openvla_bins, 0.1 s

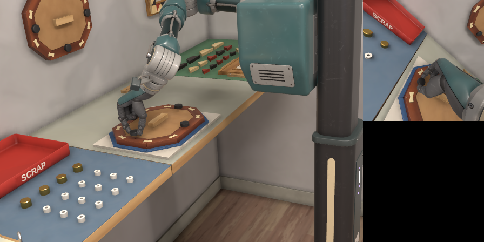R -130 24 1368, 6 92 38, -86 -14 48, 10, tips 15 29 124, 15 64 125, 7 45 63, -10 43 56, -22 42 51. Base. Camera 577, -9 -92 -38

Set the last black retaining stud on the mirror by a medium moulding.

128 129 128 128 128 128 0 128 128 128 128 128 128 128 128 128 128 128 128 128 128 128 128 128 128
